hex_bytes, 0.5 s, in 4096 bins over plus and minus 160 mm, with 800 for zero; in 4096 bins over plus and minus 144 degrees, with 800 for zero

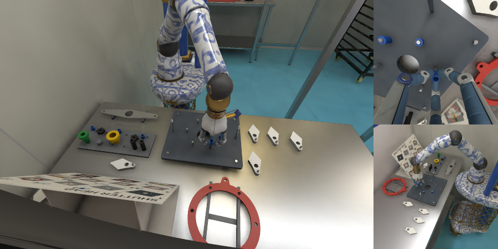R 91 533 407, 0 100 0, -16 0 -99, 10, tips 0 -13 145, 12 6 145, -11 7 145. Base. Camera 620, -1 73 68, 100 1 0

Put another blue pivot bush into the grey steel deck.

7F27FA82480C80A800FFF800800800800800800800800800800800800
